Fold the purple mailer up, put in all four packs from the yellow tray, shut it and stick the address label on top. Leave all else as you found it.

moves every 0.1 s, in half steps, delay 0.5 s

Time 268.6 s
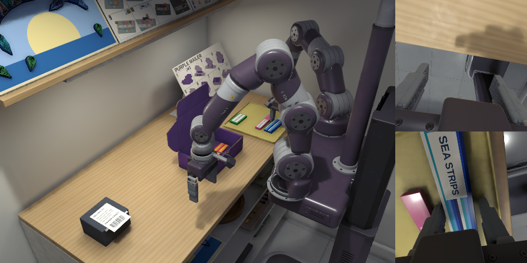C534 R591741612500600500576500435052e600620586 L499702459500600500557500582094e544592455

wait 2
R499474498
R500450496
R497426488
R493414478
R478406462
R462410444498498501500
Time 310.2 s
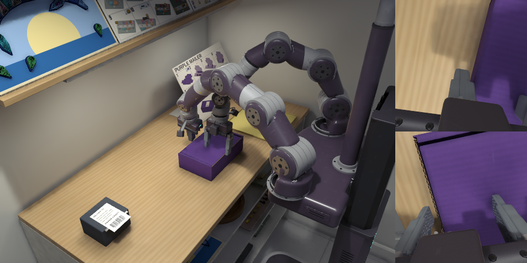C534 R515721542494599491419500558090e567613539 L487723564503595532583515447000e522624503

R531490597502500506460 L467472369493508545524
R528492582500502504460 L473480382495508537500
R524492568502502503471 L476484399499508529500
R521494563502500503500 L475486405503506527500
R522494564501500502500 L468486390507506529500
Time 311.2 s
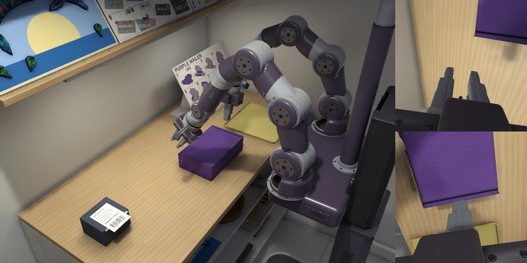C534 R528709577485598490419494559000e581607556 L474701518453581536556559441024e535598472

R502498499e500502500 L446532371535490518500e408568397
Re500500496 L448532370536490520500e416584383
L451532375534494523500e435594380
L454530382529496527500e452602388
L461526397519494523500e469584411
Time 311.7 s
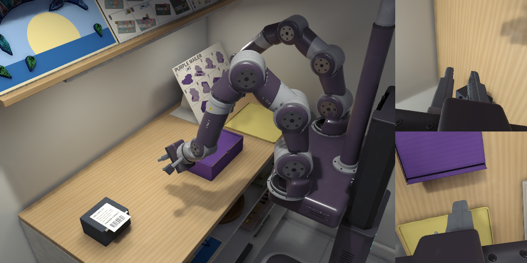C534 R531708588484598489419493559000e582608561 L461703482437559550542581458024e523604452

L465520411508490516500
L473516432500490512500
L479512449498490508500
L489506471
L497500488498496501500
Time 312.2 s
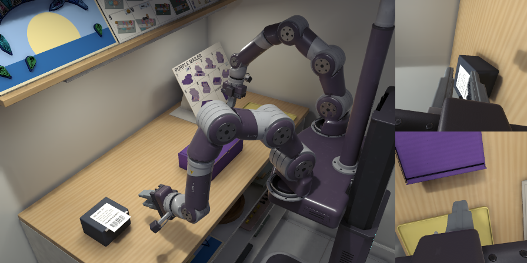C534 R531708588484598490420493559000e582609560 L449710453426532559528595483024e507626424

hold
L503498501
hold
hold
hold
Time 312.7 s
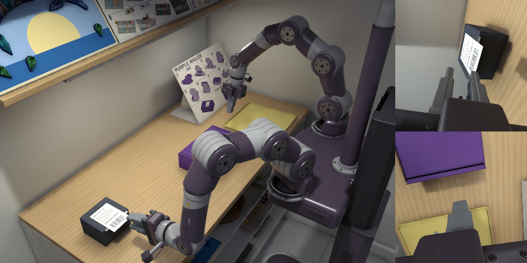C534 R531708588484598490420493559000e582609560 L443714439420526555521597486024e507633417

L502498503
hold
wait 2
L494514506
L485532514500502500500
L478542521
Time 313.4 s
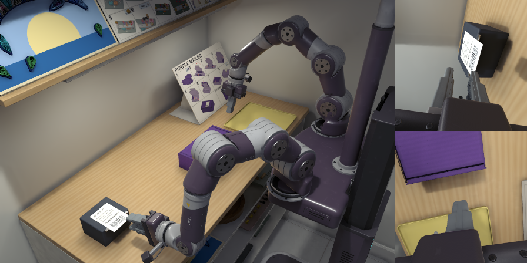C534 R531708588484598490420493559000e582609560 L443714440420526554522597486024e506633418

L473540524500502500500
L469528527
L471514525
L475504521
L480500517
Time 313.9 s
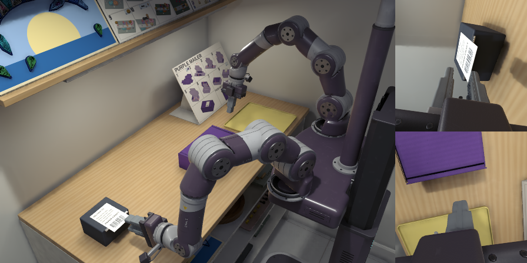C534 R531708588484598490420493559000e582609560 L439721443421526556522597486024e503638419

L489498509
hold
hold
L504496500500500500476
L503498501
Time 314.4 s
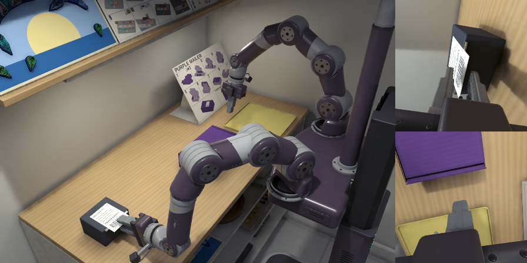C534 R531708588484598490420493559000e582609560 L432724448421526556521597486024e498644424

hold
hold
L503502501
L503492501
L501480502
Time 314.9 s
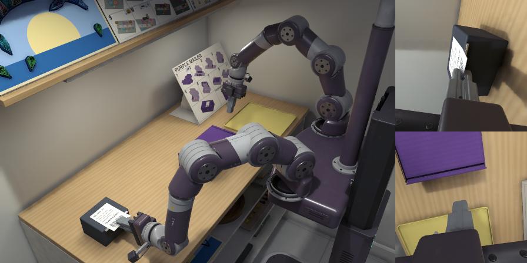C534 R531708588484598490420493559000e582609560 L431724448421525556521597486000e498643424

L501462502
L503452501
L508448497
L508446495
L508448495
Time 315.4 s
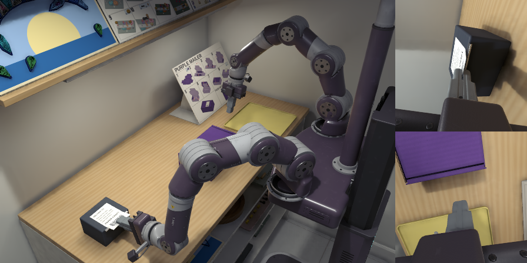C534 R531708588484598490420493559000e582609560 L431722448421526556521597486000e498642425

L508456497
L506474498
hold
hold
hold
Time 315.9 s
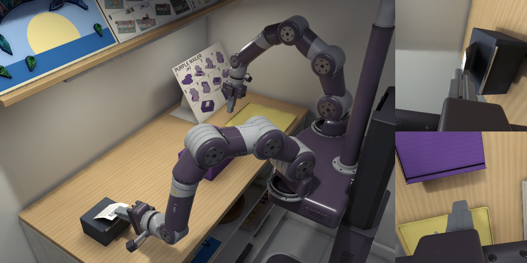C534 R531708588484598490420493559000e582609560 L432708447421526555522596485000e503630426

L518492521
L537488543
L551484562
L562484575
L572488587
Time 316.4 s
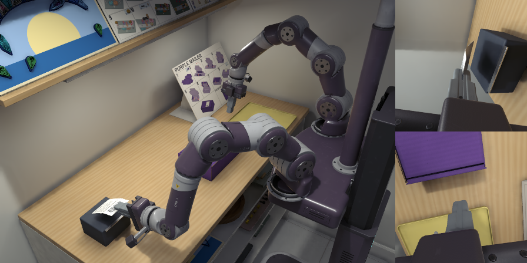C534 R531708588484598490420493559000e582609560 L432706447421526556522597485000e504628426

L578490597501502502500
L584492606
L589496610e503490583
L589498610e503496595
L589498610e511502611
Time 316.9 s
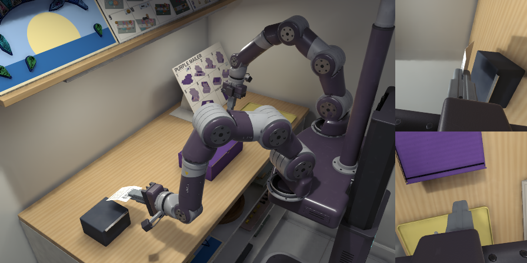C534 R531708588484598490420493559000e582609560 L448703466421526555522596485000e508621436

L590498608e525506624
R499498498 L590496608e542506637
R485502488 L590496608e565504643
R468508475 L589498610
R453512463 L588500608
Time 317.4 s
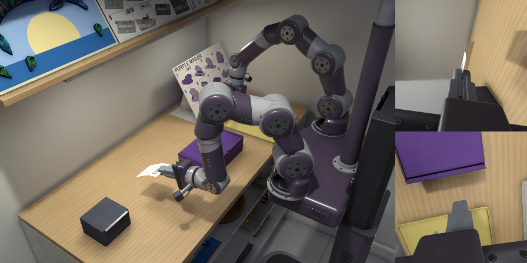C534 R531708588484598490420493559000e582608560 L468703491421526555522597485000e510619459

R444514457 L589502607502502499500
R444514457 L588506601
R446510461 L582510592
R458508467 L572510580
R468506475 L560510568
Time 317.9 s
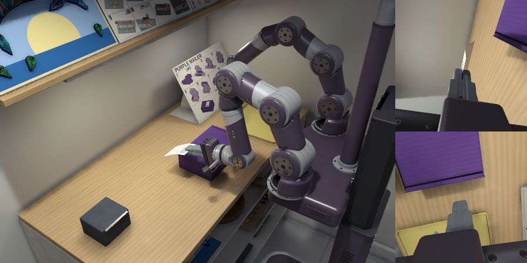C534 R525709584485598490420493559000e578610559 L490703520421526556521597485000e530620495

R484504486 L548508553
R494500494 L536508539
R501498497 L521502522
L509500506
hold
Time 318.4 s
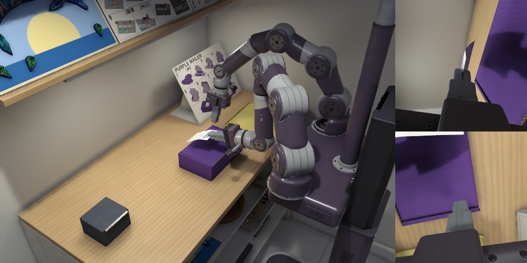C534 R512713575485598490420494559000e570615556 L510705543421526556521597485000e556621510

hold
hold
hold
R501498497 L501498497
L500498496
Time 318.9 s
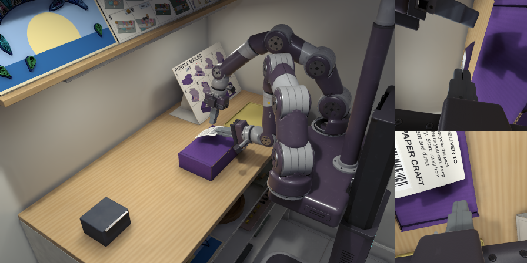C534 R512713575484598490420493559000e570615556 L515706548421526556521597485000e561623512

hold
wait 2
L509516492
R498498494 L515532486500502500500
R488500474 L516538488498502497500
R477504453 L511534491496502493500
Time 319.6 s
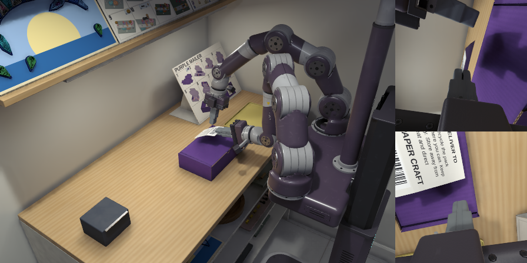C534 R511713575484598490420493559000e569615555 L514706548422526556521597485000e561622512

R468508435500502500500 L507534493492500488500
R463510427 L507532493490500488500
R464514433 L507530493489500486500
R471518443 L507526493490500488500
R481526460 L504516495
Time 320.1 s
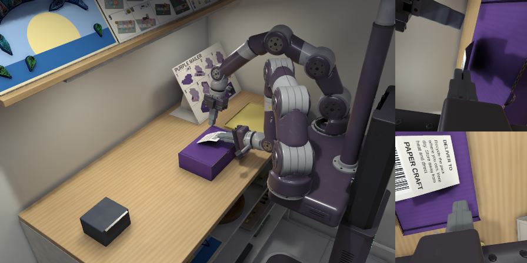C534 R509713570484598490420493559000e568615553 L517713546423528557523596483000e562628515

R487528475
R495526489
R500520496 L502498499500500500516
R502512499 L502494499
R502502499 L501490494
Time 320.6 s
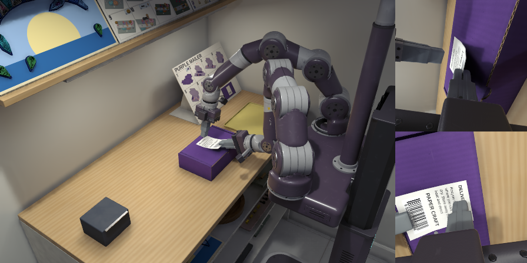C534 R501718555485598490420493560000e562619546 L518721545426540554532592476000e562629515

L490488478
L474488459
L454482442500498500500
L436474429501494497500
L421466420499490498500
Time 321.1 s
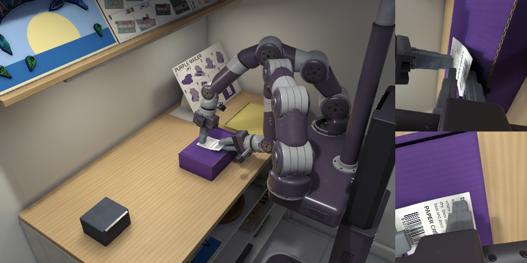C534 R500723554484598490420493560000e560622546 L518720544426540554532591476016e562628515

R501496497 L412458421499488498540
R502486496 L403454426500486500540
R510474494 L398454430500486500540
R533480477 L395460436497486499540
R550494463 L396464441497488499538
